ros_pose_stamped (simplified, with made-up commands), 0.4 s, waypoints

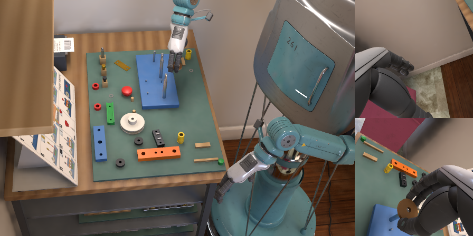R 280 -349 948, 3 2 -100, 76 65 4, 33, tips 15 22 124, 24 70 125, 7 70 125. L 390 124 921, 0 0 -100, -100 0 0, 96, tips 15 12 123, 21 -106 124, 4 -106 125. Base. Camera 1028 626 2105, -41 -51 -76, -83 55 8
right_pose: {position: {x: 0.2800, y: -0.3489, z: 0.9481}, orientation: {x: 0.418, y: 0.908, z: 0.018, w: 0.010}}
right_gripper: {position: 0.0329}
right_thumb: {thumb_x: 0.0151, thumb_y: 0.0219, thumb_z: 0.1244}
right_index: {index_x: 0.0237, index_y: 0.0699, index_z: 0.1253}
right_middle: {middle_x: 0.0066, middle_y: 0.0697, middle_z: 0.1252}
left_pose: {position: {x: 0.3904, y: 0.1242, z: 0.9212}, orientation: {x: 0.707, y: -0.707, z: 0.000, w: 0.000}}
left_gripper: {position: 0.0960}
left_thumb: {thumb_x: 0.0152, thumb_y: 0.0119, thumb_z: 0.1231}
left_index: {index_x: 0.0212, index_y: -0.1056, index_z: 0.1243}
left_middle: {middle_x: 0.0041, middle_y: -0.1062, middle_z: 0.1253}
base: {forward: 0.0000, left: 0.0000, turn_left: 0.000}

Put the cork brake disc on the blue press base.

right_pose: {position: {x: 0.2589, y: -0.4968, z: 0.9477}, orientation: {x: 0.448, y: 0.894, z: 0.018, w: 0.011}}
right_gripper: {position: 0.0184}
right_thumb: {thumb_x: 0.0153, thumb_y: 0.0295, thumb_z: 0.1228}
right_index: {index_x: 0.0231, index_y: 0.0651, index_z: 0.1243}
right_middle: {middle_x: 0.0065, middle_y: 0.0663, middle_z: 0.1243}
left_pose: {position: {x: 0.3904, y: 0.1242, z: 0.9211}, orientation: {x: 0.707, y: -0.707, z: 0.000, w: 0.000}}
base: {forward: -0.0001, left: -0.0001, turn_left: 0.000}
